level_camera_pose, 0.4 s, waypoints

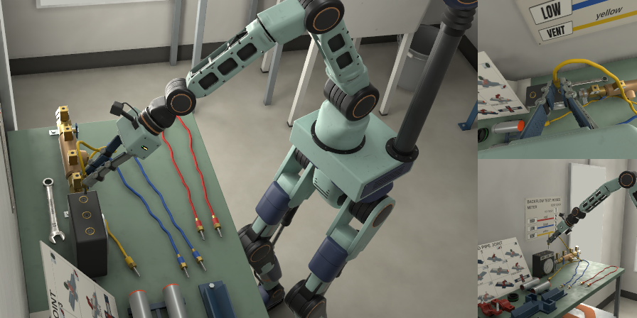R -181 1225 1102, -67 70 -27, -37 1 93, 14. Camera 2307, 9 71 70, 99 -13 0
R455806525433570473463501593014

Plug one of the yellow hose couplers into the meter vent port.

R455807525433570473463501593008
